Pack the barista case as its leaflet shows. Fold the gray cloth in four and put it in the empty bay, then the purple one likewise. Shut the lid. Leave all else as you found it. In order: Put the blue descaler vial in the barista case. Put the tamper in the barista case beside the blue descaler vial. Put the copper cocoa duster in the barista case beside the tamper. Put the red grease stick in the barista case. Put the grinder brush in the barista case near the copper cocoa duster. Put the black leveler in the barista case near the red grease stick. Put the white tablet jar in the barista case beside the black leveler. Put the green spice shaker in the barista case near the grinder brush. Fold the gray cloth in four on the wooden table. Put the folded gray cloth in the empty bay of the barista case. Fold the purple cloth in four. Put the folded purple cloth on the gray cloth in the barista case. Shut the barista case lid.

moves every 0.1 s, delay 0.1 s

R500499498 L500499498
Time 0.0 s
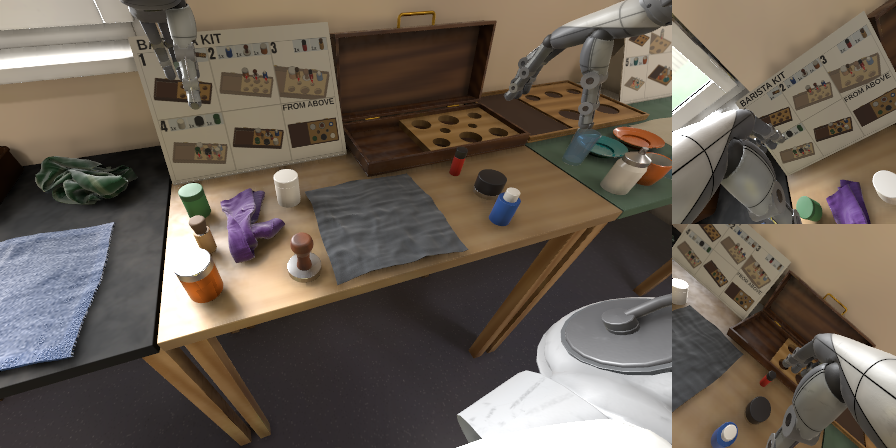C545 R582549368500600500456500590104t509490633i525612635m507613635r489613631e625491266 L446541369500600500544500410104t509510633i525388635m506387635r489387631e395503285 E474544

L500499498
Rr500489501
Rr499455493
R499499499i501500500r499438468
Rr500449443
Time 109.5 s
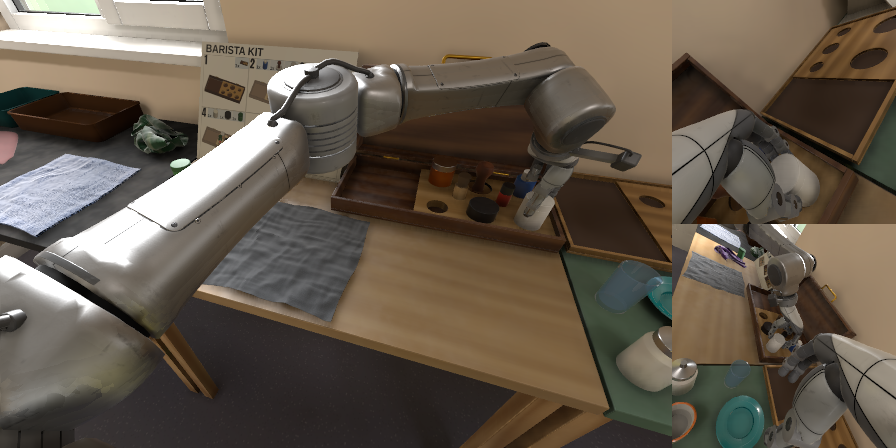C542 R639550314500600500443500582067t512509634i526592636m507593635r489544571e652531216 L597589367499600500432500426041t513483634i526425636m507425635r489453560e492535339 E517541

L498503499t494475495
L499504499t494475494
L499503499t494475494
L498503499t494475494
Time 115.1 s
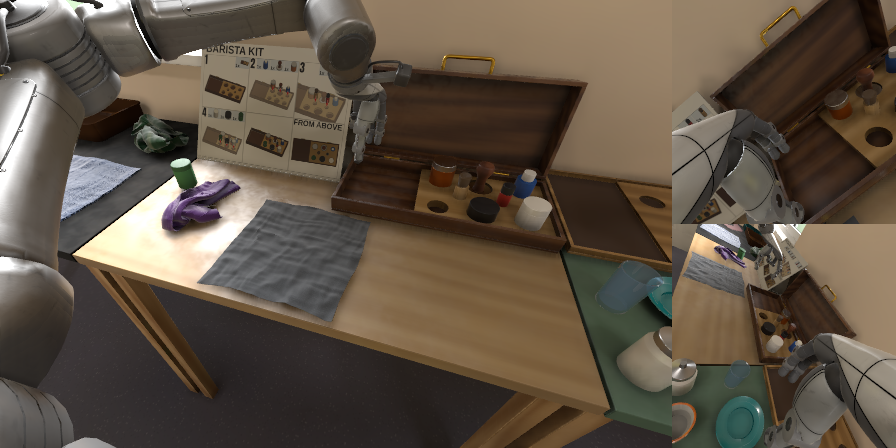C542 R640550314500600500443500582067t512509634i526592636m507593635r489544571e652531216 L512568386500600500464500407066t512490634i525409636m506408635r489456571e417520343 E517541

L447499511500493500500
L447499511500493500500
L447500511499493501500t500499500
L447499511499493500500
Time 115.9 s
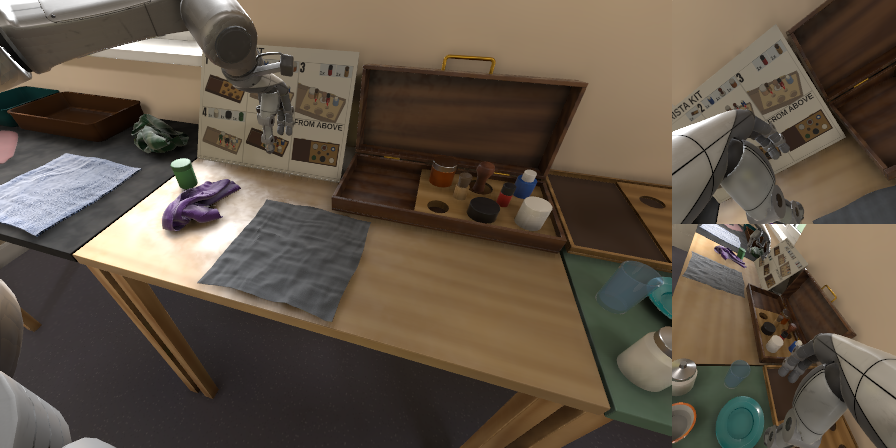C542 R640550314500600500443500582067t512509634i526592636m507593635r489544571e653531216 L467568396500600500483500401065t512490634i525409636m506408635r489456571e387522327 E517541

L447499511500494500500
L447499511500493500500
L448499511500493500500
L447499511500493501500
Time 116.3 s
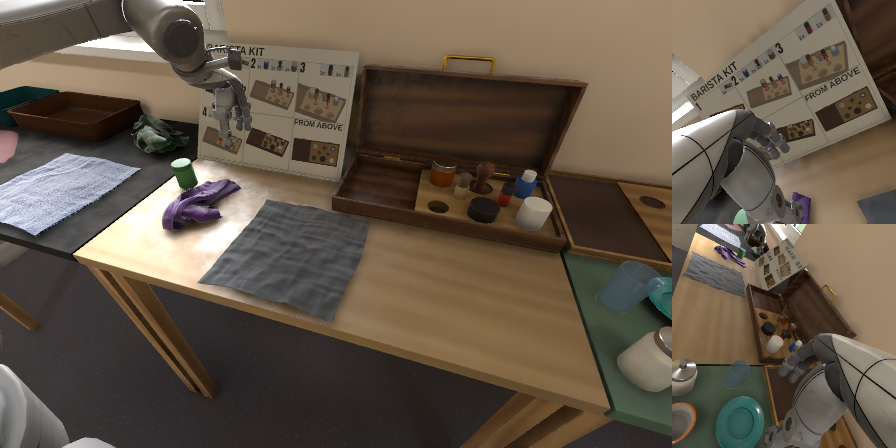C542 R640550314500600500443500582067t512509634i526592636m507593635r489544571e653531216 L445567401500600500493500400065t512490634i525409636m506408635r489456571e378523318 E517541

L447499511500493501500
L449500510500493500500
L452501510501494500500i500501500m500501500e492498488
L457503508501495500500
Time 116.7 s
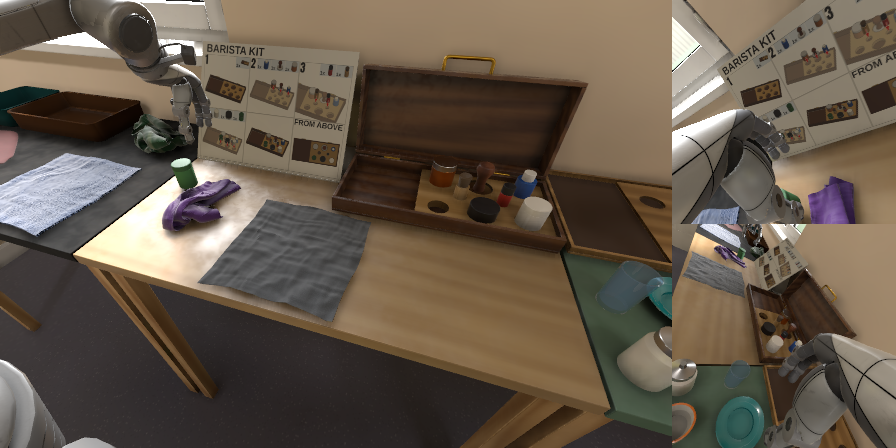C542 R640550314500600500443500582067t512509634i526592636m507593635r489544571e653531216 L423567406500600499503499400065t512490634i525409636m506408635r489456571e372524311 E517541

L469506506501496500500
L478511504500497501500
L487516502500498501500
L492520501
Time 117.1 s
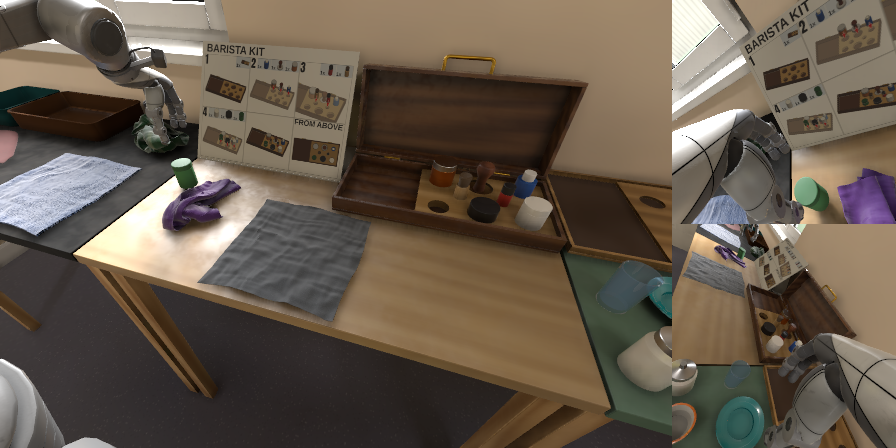C542 R640550314500600500443500582067t512509634i526592636m507593635r489544571e653531217 L409570409500600500509500400064t512490634i525409636m506409635r489456571e370524307 E517541

L496523500
L498526499
L500527499
L500526499
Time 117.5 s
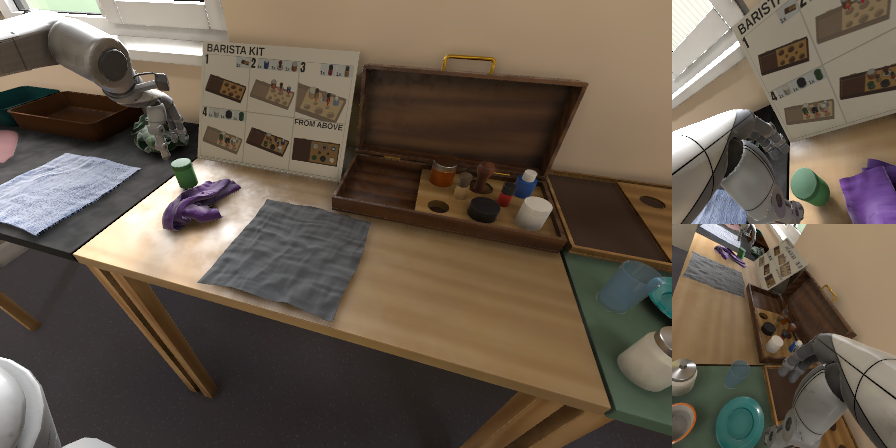C542 R640550314500600500443500582067t512509634i526592636m507593635r489544571e653531217 L407580410500600500510500400064t512489634i525409636m506409635r489456571e369526307 E517541

L500525499
L500521499
L500514499
L500507499
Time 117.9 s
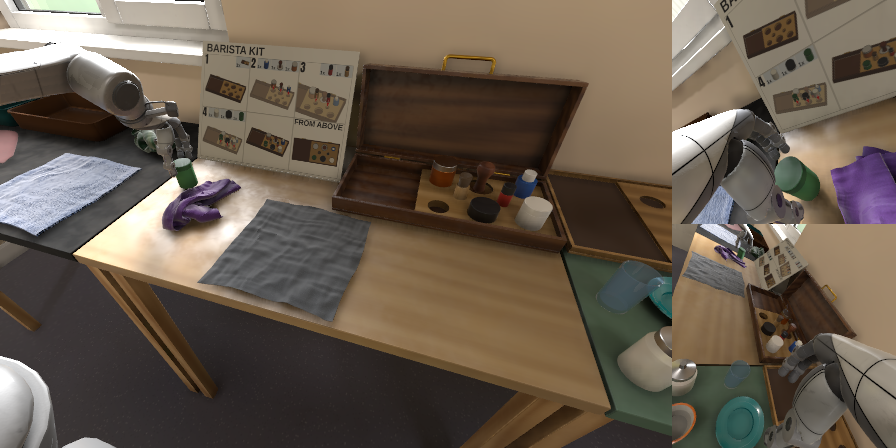C542 R640550314500600500443500582067t512509634i526592636m507593635r489544571e653531216 L407591410499600500510500400064t512489634i525409636m506409635r489456571e369529308 E517541

hold
hold
L500499499
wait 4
L501499499
hold
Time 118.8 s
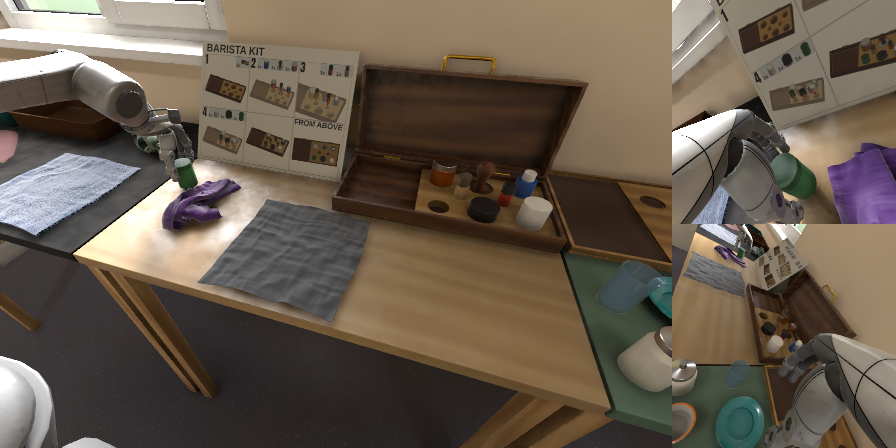C542 R640550314500600500443500582067t512509634i526592636m507593635r489544571e653531216 L407593410499600500510500400064t512489634i525409636m506409635r489456571e369529308 E517541

hold
Lt500499500
Lt501496500i500503500m500504500
Lt501495500i500504500m500505500
Lt501495500i500504500m500505500
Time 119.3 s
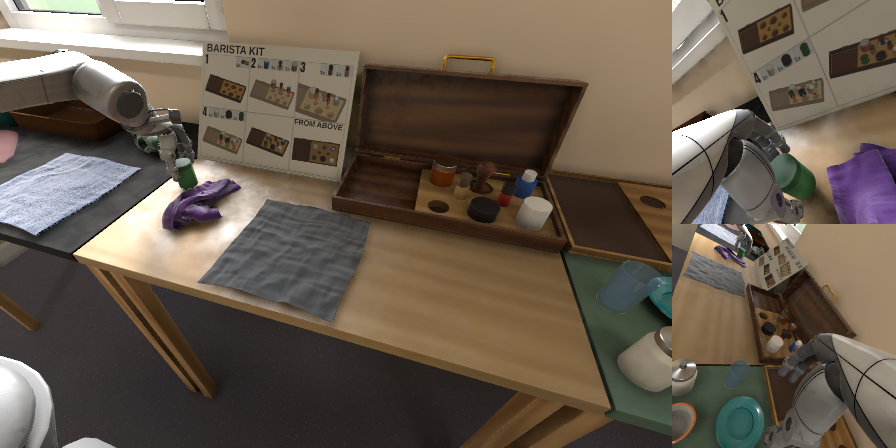C542 R640550314500600500443500582067t512509634i526592636m507593635r489544571e653531216 L407593410500600500510500400060t512487634i525411636m506411635r489456571e369529308 E517541

Lt501496500i500505500m500505500
Lt501496500i500505500m500505500
Lt501496500i500505500m500505500
Lt501496500i500506500m500505500
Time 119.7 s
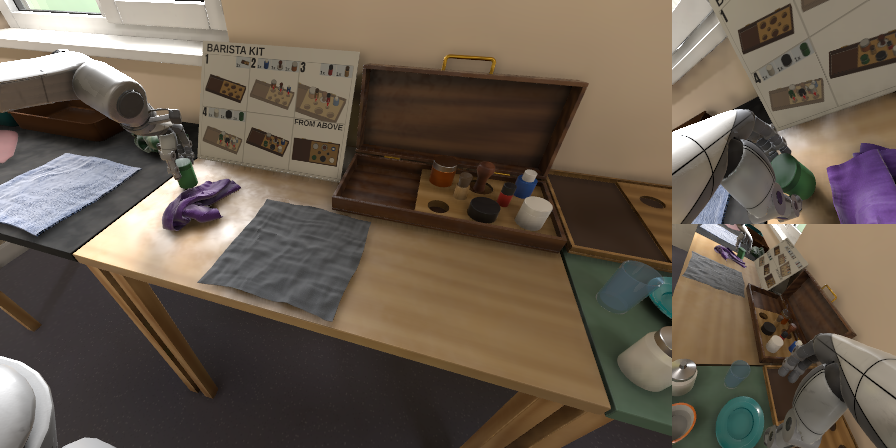C542 R640550314500600500443500582067t512509634i526592636m507593635r489544571e653531216 L407593410500600500510500400048t513482634i525417636m506418635r489456571e369529308 E517541

Li500506500m500505500
Lt501497501i500506500m500505500
Lt501497501i500507500m500505500
Lt500498499i500502499m500501499
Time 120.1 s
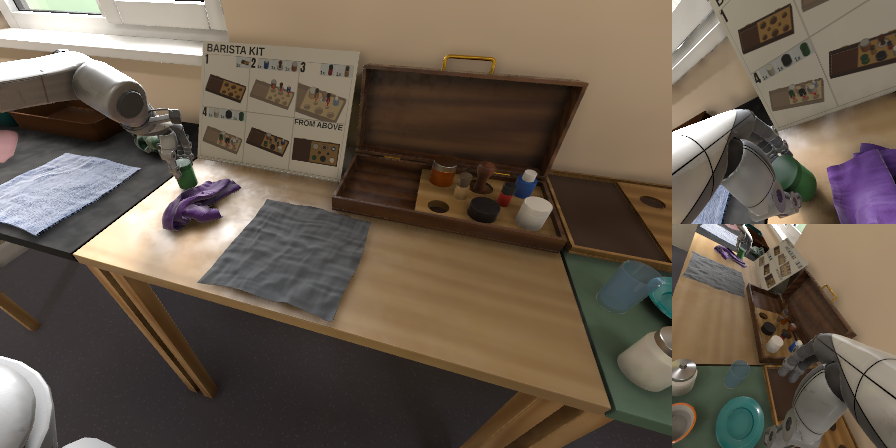C542 R640550314500600500443500582067t512509634i526592636m507593635r489544571e653531216 L407593410500600500510500400040t514479634i526424636m506423636r489456571e369529308 E517541

Lt501488497i499505498m500504498r500500498
Lt502479495i499508497m500508497r500500497
Lt502477495i499511498m500510497r500500497
Lt501478495i499512497r500500497
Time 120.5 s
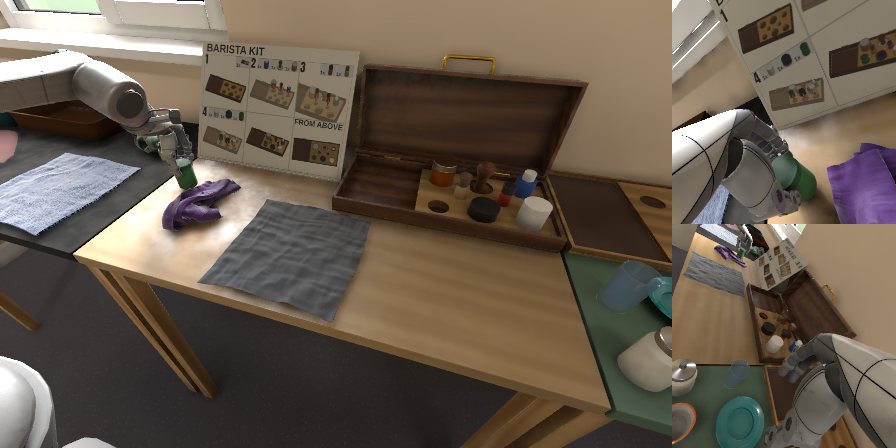C542 R640550314500600500443500582067t512509634i526592636m507593635r489544571e653531216 L407593410499600500510500400037t514477634i526424635m506424635r489456569e369529308 E517541

Lt502478495i498513497m500511497r500500497
Lt502478495r500500497
Lt502478495r500499497
Lt502478494r500499497
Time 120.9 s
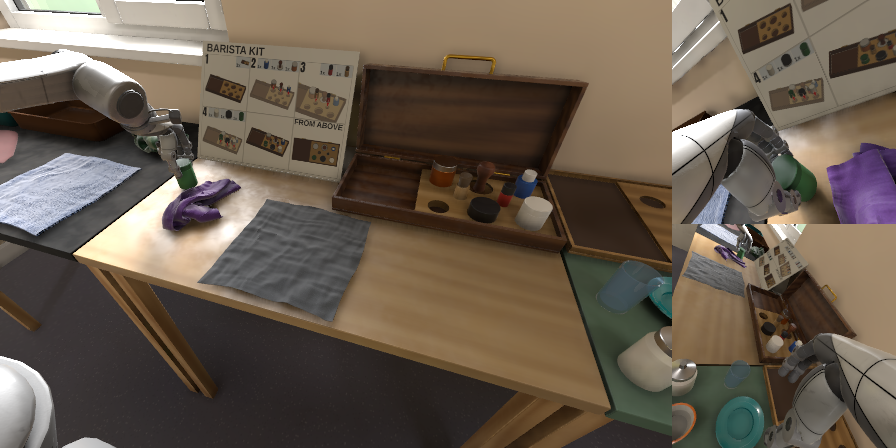C542 R640550314500600500443500582067t512509634i526592636m507593635r489544571e653531216 L407593410500600500510500400036t514477634i526425635m507425635r489456565e369529308 E517541

L500497499t502477494r500499497
L500493499t502477494
L500487499t502478494r500499498
L499481499t502478495
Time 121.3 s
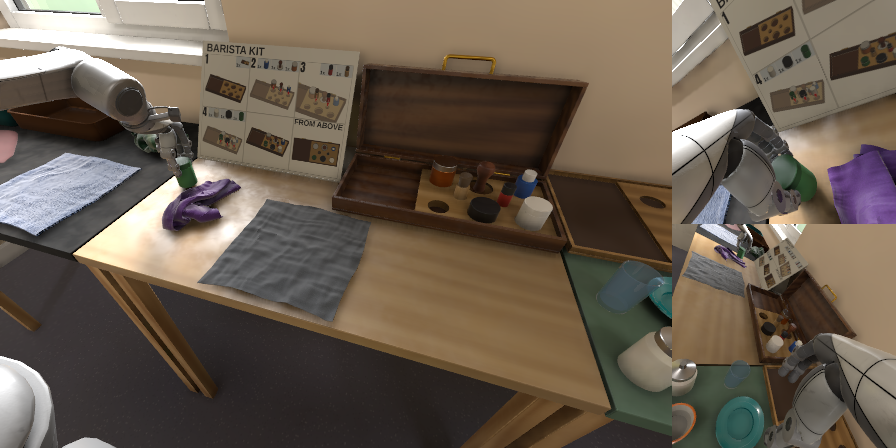C542 R640550314500600500443500582067t512509634i526592636m507593635r489544571e653531216 L407592410500600500510500400036t514477634i526425635m507425635r489455561e369529308 E517541

L499473499t502478495r500499499
L500466499t502478495
L504462499t502477494
L509461498t502477494
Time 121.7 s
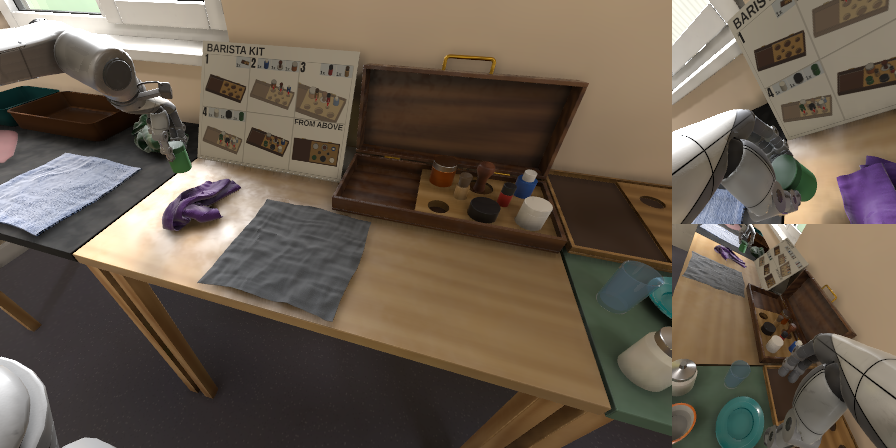C542 R640550314500600500443500582067t512509634i526592636m507593635r489544571e653531216 L407580410500600500510500400036t514477634i526425635m507425635r489454560e369527307 E517541

L520468495500501500500t502477494
L532478492500502500500t502477494
L543489490500503500500t502478494e511494513
L549496489500504500500t501478494
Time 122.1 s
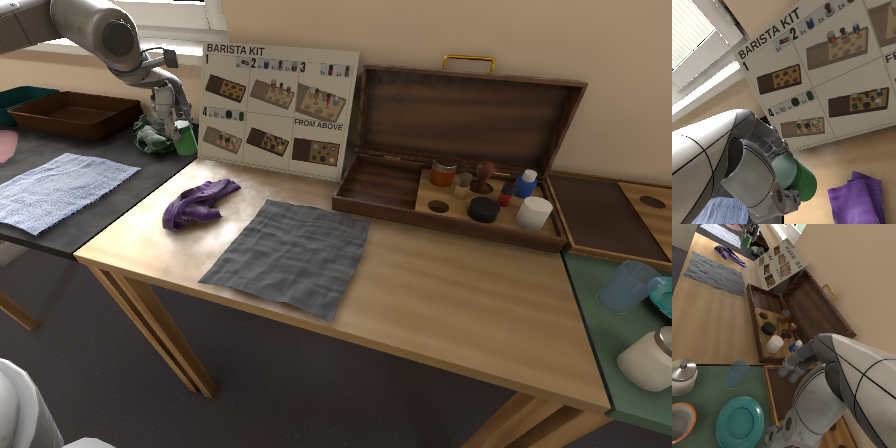C542 R640550314500600500443500582067t512509634i526592636m507593635r489544571e653531217 L417569408500600500508500400036t514477634i526425635m507425635r489454560e371524309 E517541

L552499489500505500500t501478495
L552499488500504500500t501478495
L552499488500504500500t501478495
L552500488500504500500t501477494i499512497
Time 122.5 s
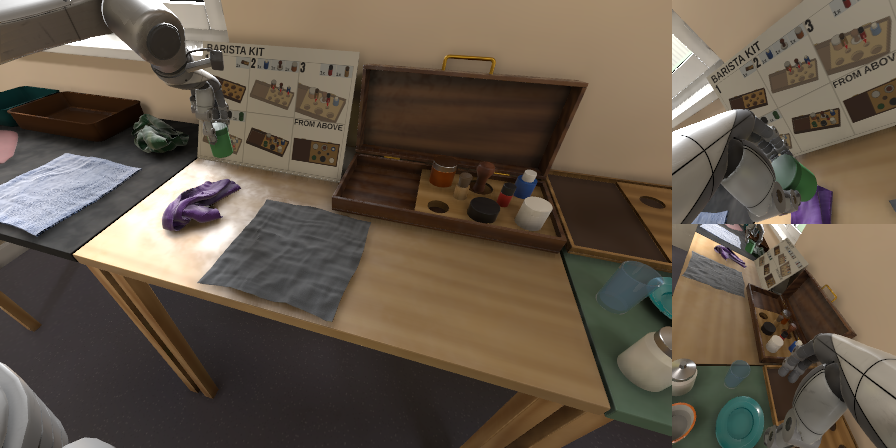C542 R640550314500600500443500582067t512509634i526592636m507593635r489544571e653531216 L439568403499600501502501400036t514477634i526425635m507425635r489454560e376523315 E517541

L553499488499505500500t502477494
L553499488500505500500t501477494e526496523
L552499488500504499500t501477494
L551499488500504499500t502477494
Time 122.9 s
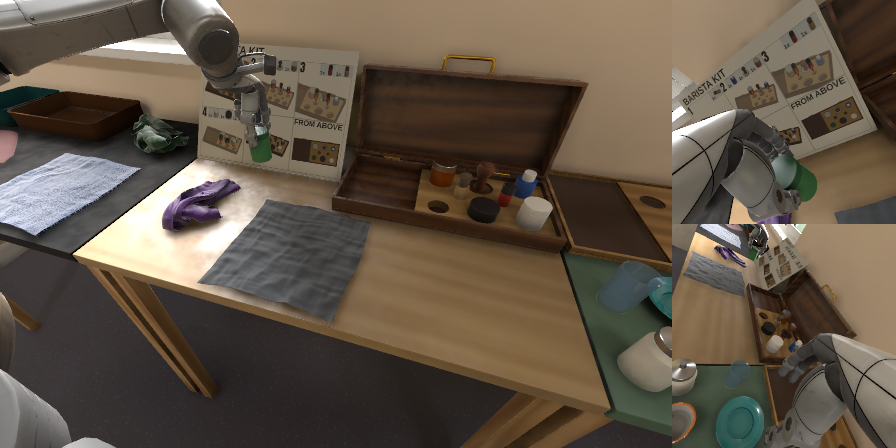C542 R640550314500600500443500582067t512509634i526592636m507593635r489544571e653531216 L462569398499600500495500400036t514477634i526425635m507425635r489454560e385522325 E517541

L552499489500504500500t502477494
L552499489500504500500t502477495
L552499488500504500500t502478495
L551499488500505500500t502477494
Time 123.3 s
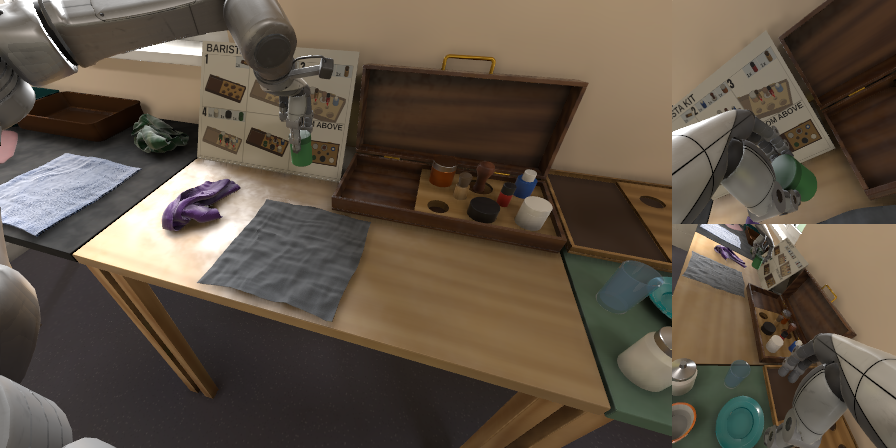C542 R640550314500600500443500582067t512509634i526592636m507593635r489544571e653531216 L484569394499600500490500401036t514477634i526425635m507425635r489454560e398521334 E517541

L551499488500505499500t502477494
L552499488500504499500t502477494
L551500488501504500500t502477494
L551499489501504500500t502477494
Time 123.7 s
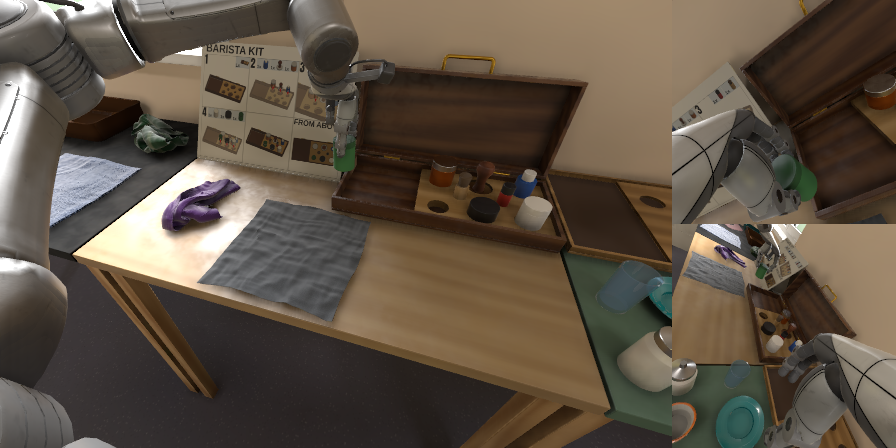C542 R640550314500600500443500582067t512509634i526592636m507593635r489544571e652531216 L506569389499600500483500401036t514477634i526425635m507425635r489454560e415521342 E517541

L551499488500504500500t502477494
L551499488500504499500t502477495
L551499488501504499500t502477495
L551499489501504499500t502477494
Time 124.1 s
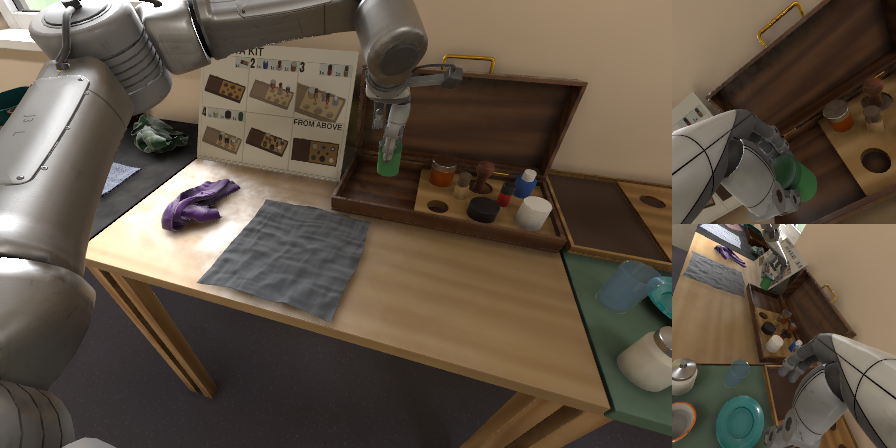C542 R640550314500600500443500582067t512509634i526592636m507593635r489544571e652531216 L528569385499600500478500403036t514477634i526425635m507425635r489454560e434520347 E517541

L548499489501504499500t502477494
L544500490500504500500t502477494
L534503492500503500500t502477494
L524508494501502499500t502477494
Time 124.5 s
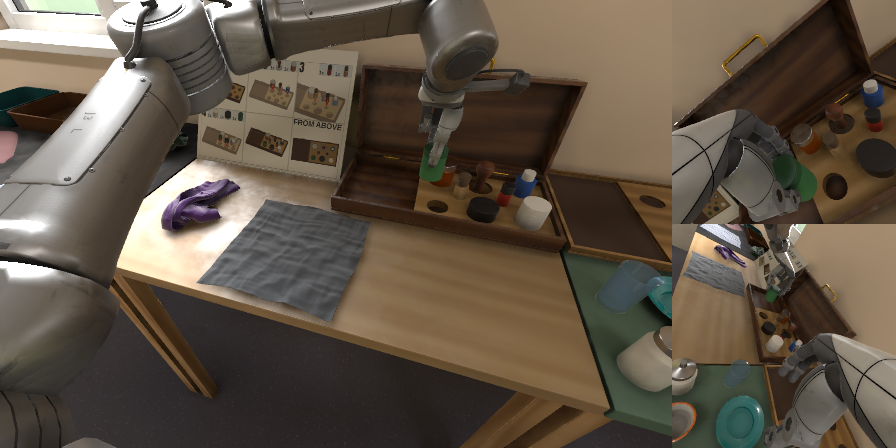C542 R639550314500600500443500582067t512509634i526592636m507593635r489544571e652531216 L549569381498600500472500404036t514477634i526425635m507425635r489454560e453520348 E517541

L512515496t502477494
L504521497500501499500t502477494
L500522499t502477494
L499520500t502477494
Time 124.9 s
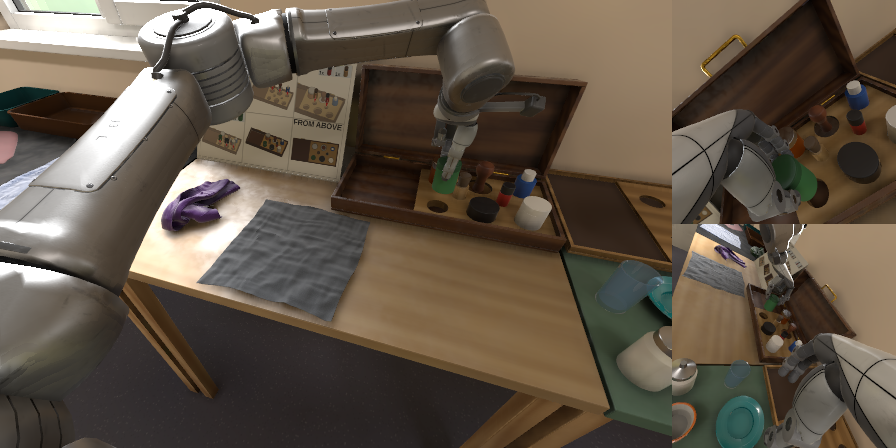C542 R639550314500600500443500582067t512509634i526592636m507593635r489544571e652531216 L554576379499600501471501404036t514477634i526425635m507425635r489454560e459523348 E517541

L499518499t502477494
L499514499t502477494
L499511499t502477494
L499508499t502477494
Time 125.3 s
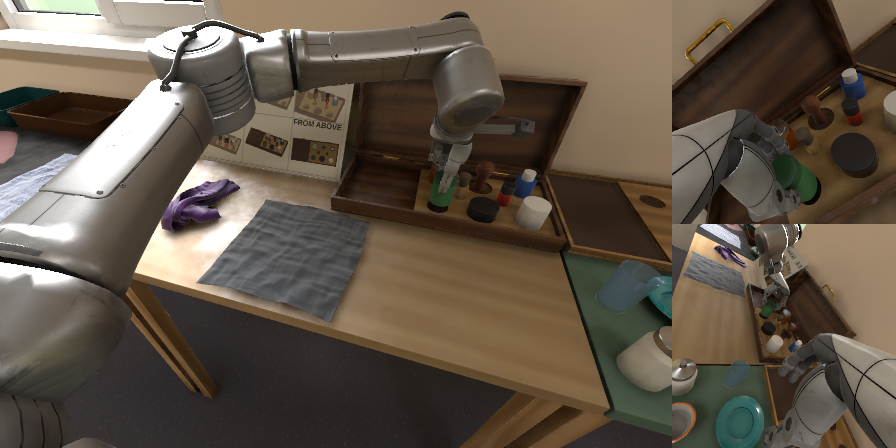C542 R639550314500600500443500582067t512509634i526592636m507593635r489544571e652531216 L554584380499600501471501404036t514477634i526425635m507425635r489454560e459527349 E517541

L499504499t502477494
L498501499t502477494
Lt503477494
Lt503477494i498512497
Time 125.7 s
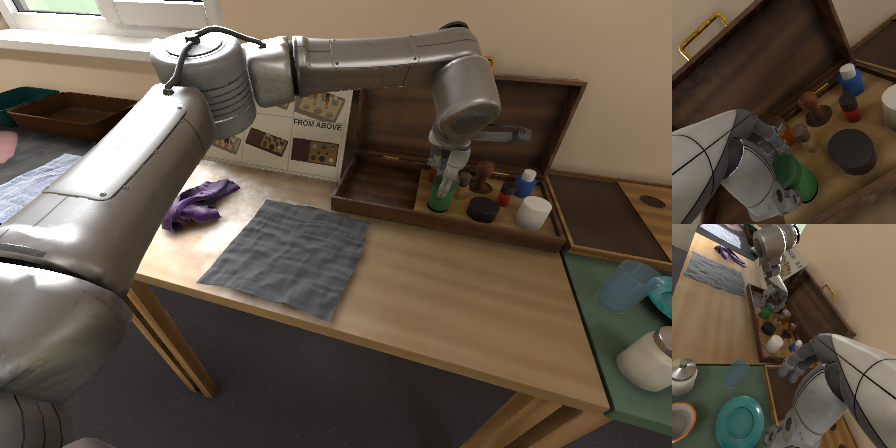C542 R639550314500600500443500582067t512509634i526592636m507593635r489544571e652531216 L554586379499600501470501404036t514477634i526425635m507425635r489454560e459529349 E517541

Lt503477494
Lt503477494
Lt503477494
L498498500t503477494
Lt503477494
Lt503477494
Lt503477494
Lt503477494
Lt503477494
L499501499t503477494
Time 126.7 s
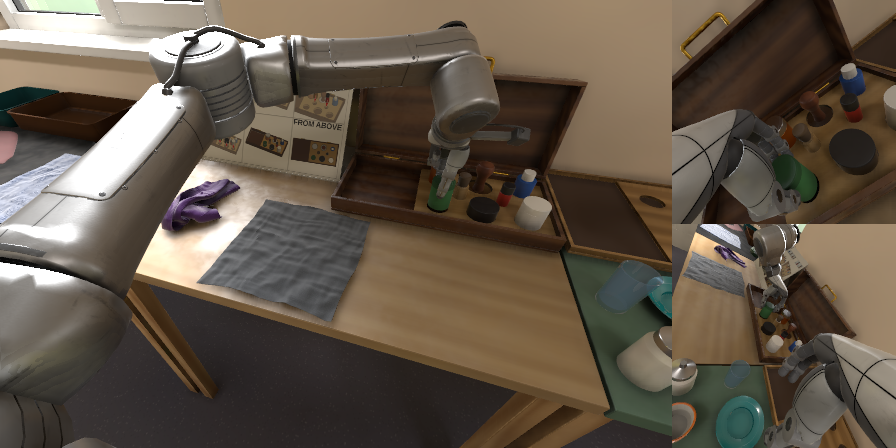C542 R639550314500600500443500582067t512509634i526592636m507593635r489544571e652531216 L554586380499600501471501404036t514477634i526425635m507425635r489454560e459529349 E517541

L499503499t503477494
L499504499t503477494
L498503499t503477494
L498503499t503477494
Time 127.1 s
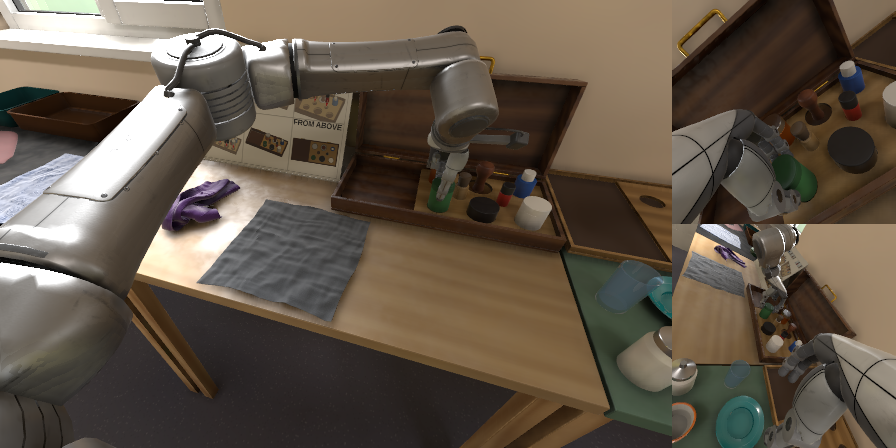C542 R639550314500600500443500582067t512509634i526592636m507593635r489544571e652531216 L554588379499600501471501404036t514477634i526425635m507425635r489454560e459529349 E517541

L499504500t503477494
L499504499t503477494
L499504499t503477494
L499503499
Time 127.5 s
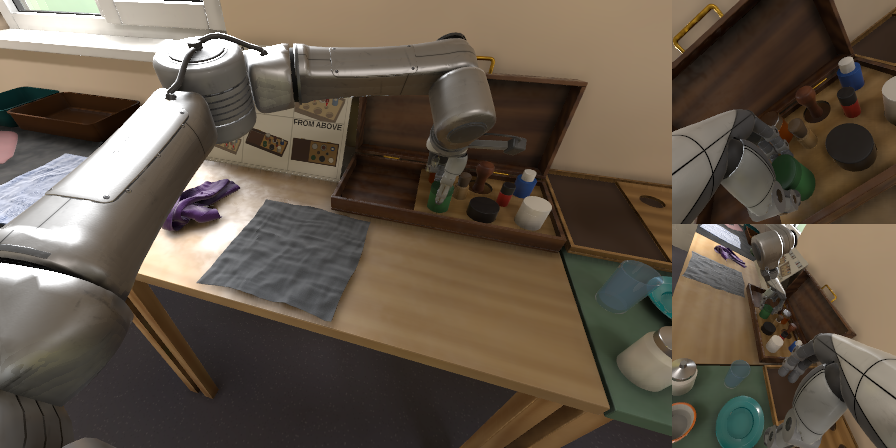C542 R639550314500600500443500582067t512509634i526592636m507593635r489544571e652531216 L554590379499600501471501404036t514477634i526425635m507425635r489454560e459530349 E517541

L499503499
L498503499
L498503499
L499501500
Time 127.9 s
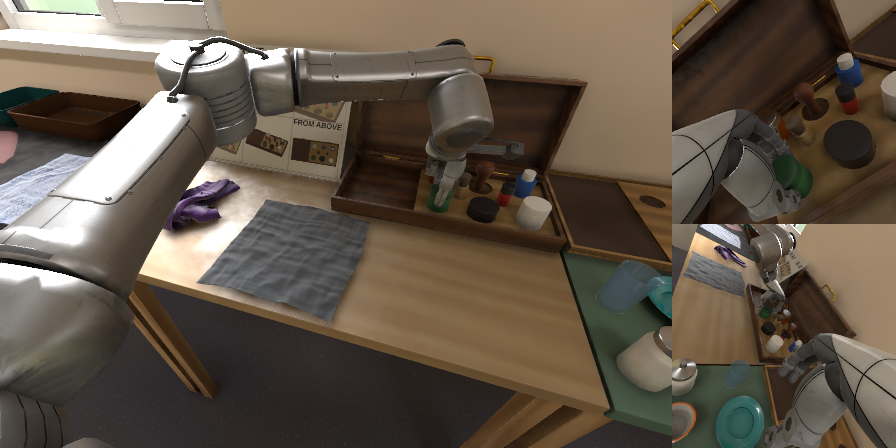C542 R639550314500600500443500582067t512509634i526592636m507593635r489544571e652531216 L554591379499600501471501404036t514477634i526425635m507425635r489454560e459531349 E517541

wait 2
Lt503479496i498511498
Lt501491498i499505499m500505498
Lt500500499i501500500m500500501
Lt500501500i500499500m500499500
Li500499500m500499500
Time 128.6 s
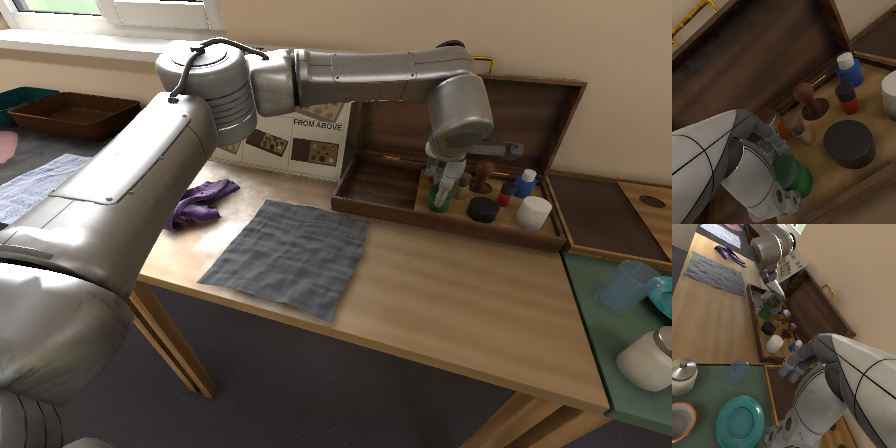C542 R639550314500600500443500582067t512509634i526592636m507593635r489544571e652531216 L554592380499600501471501404038t514479634i526425636m507424635r489454560e459532350 E517541

Li500499499m500499499
Lt500501500i500498500m500498500
Lt499505500i500493500m500493500r500501502
Lt499508500i499490500m500490500r500501505
Lt499505500r500501506
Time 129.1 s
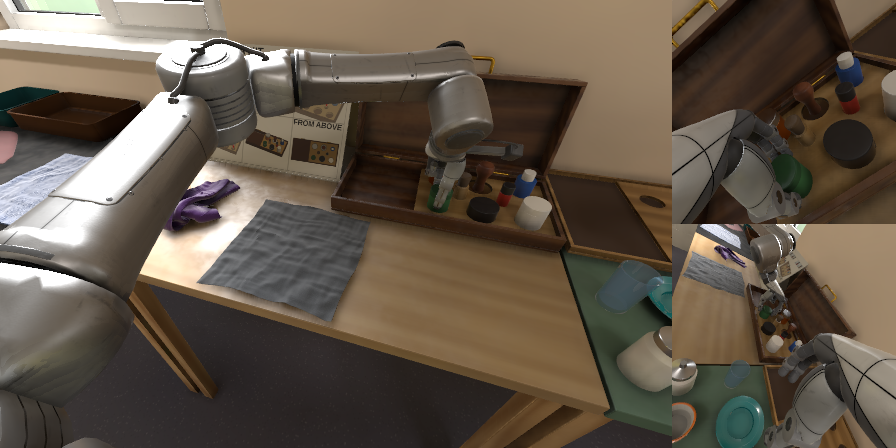C542 R639550314500600500443500582067t512509634i526592636m507593635r489544571e652531216 L554592380499600501471501404045t513481634i526421635m507420635r489454561e459532350 E517541

Lr500501506
Lr500501505
Lt500499500r500501504
hold
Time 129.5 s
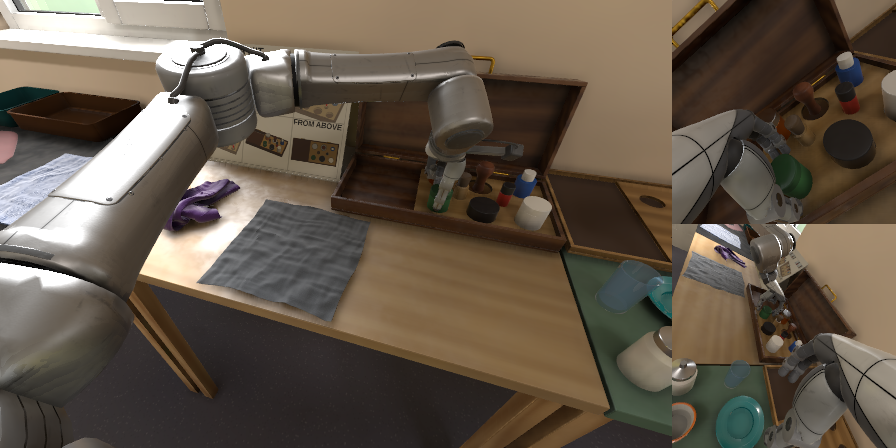C542 R639550314500600500443500582067t512509634i526592636m507593635r489544571e652531216 L554592380499600501471501404058t513486634i526413635m507412635r489456568e459532350 E517541

hold
Lr500500501
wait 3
L498497499
L498494499
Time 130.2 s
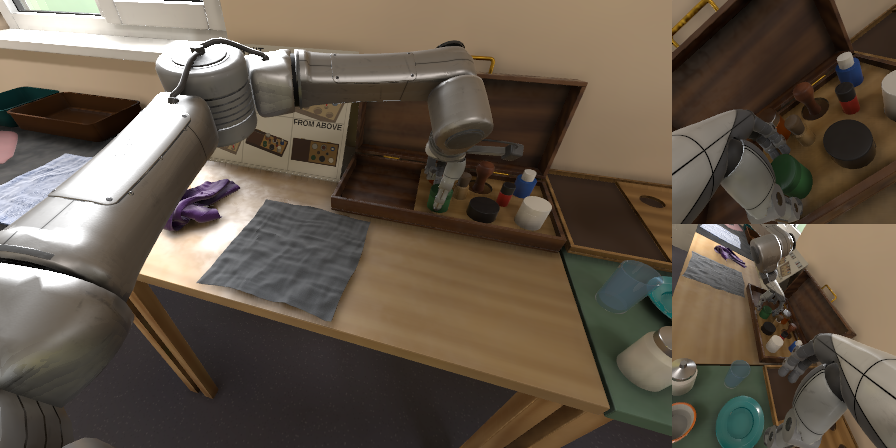C542 R639550314500600500443500582067t512509634i526592636m507593635r489544571e652531216 L554592380499600501471501404057t513485634i526413635m507412635r489456571e459532350 E517541

L499488499
L499481499
L499475499
L498470499
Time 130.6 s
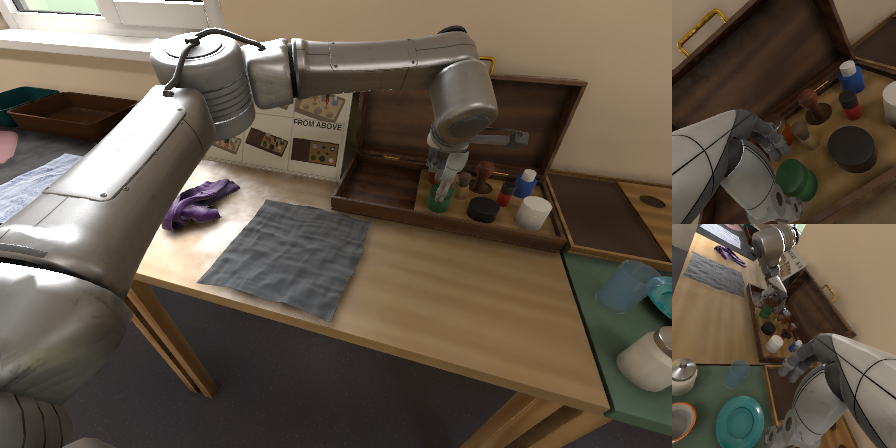C542 R639550314500600500443500582067t512509634i526592636m507593635r489544571e652531216 L554586379499600501471501404057t513485634i526413635m507412635r489456571e459529349 E517541

L494471497
L488474495500501500500
L479481492500502500500
L469488489500503500500
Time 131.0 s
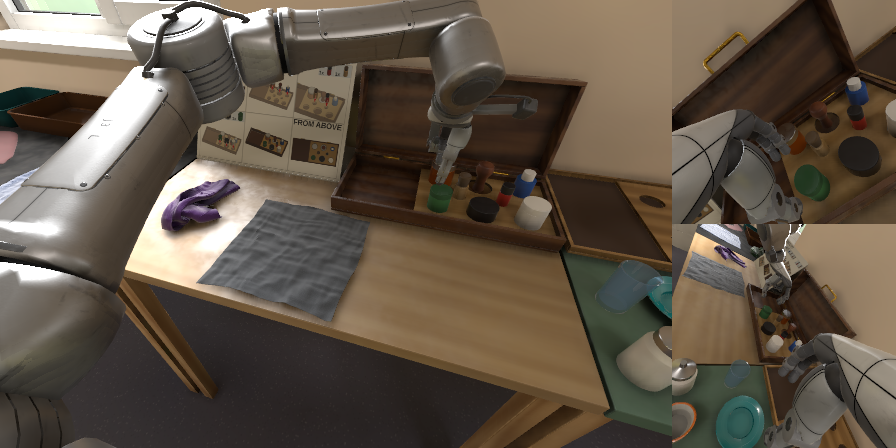C542 R639550314500600500443500582067t512509634i526592636m507593635r489544571e652531216 L551575378499600501470501405057t513485634i526413635m507412635r489456571e456523348 E517541

L461494487500504500500
L457498485499505500500
L455499484499505500500
L454499484499505501500
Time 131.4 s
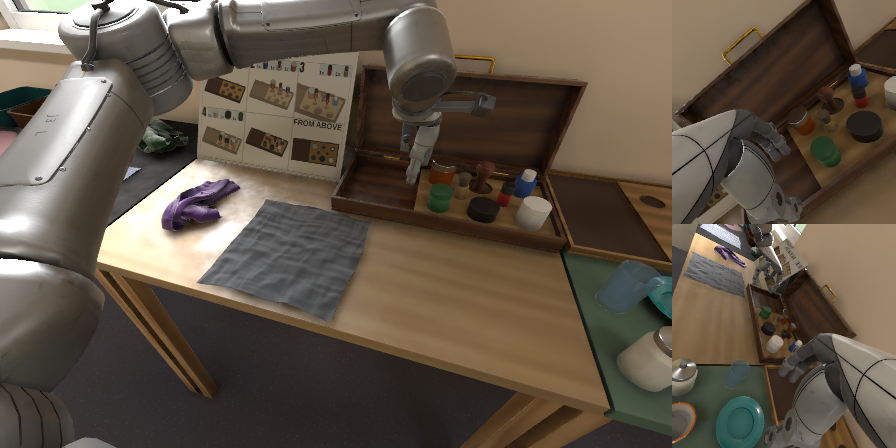C542 R639550314500600500443500582067t512509634i526592636m507593635r489544571e652531216 L535573373500600501464501407057t513485634i526413635m507412635r489456571e440521348 E517541

L454499484499505501500
L455500483499505500500
L458500485499505500500
L462500487499504500500
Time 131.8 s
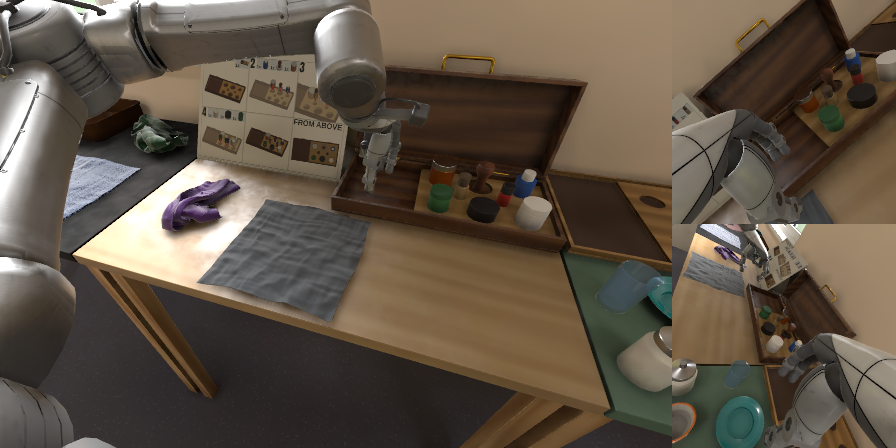C542 R640550314500600500443500582067t512509634i526592636m507593635r489544571e652531216 L516572366500600501457501410057t513485634i526413635m507412635r489456571e420521344 E517541

L469500489499503500500
L475500491499503501500
L483499493
L489499495499501500500
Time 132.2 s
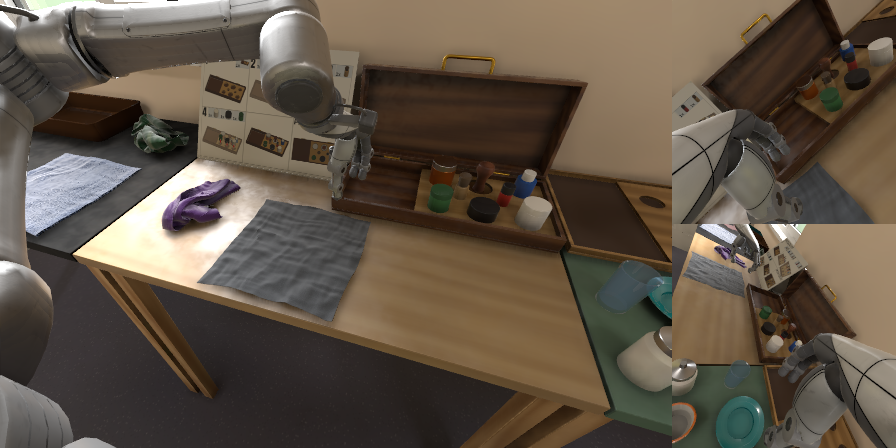C542 R640550314500600500443500582067t512509634i526592636m507593635r489544571e653531216 L504573362500600501453500412057t513485634i526413635m507412635r489456571e406521338 E517541

L493499498
hold
hold
hold
hold
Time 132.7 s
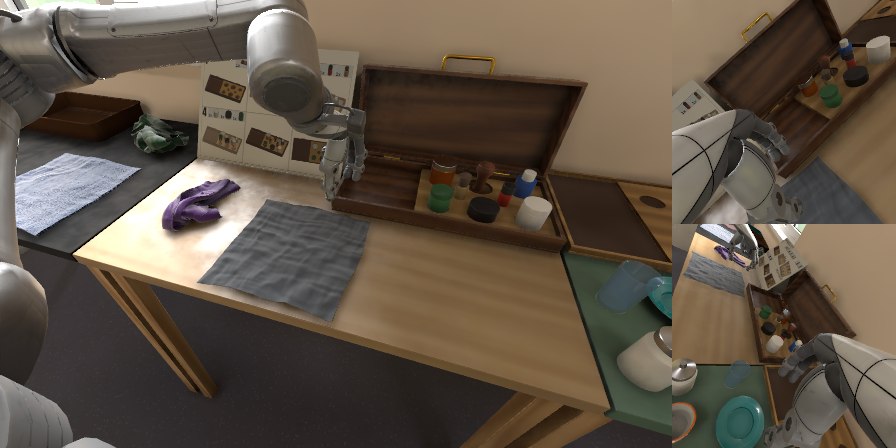C542 R640550314500600500443500582067t512509634i526592636m507593635r489544571e652531216 L502573361500600500452500412057t513485634i526413635m507412635r489456571e402521337 E517541

hold
R499496499 L499497499
R499490499e500493503 L499491499e501491500
R498483499e500486503 L499484499e501483500
R498476499e501482504 L499477499e501479500
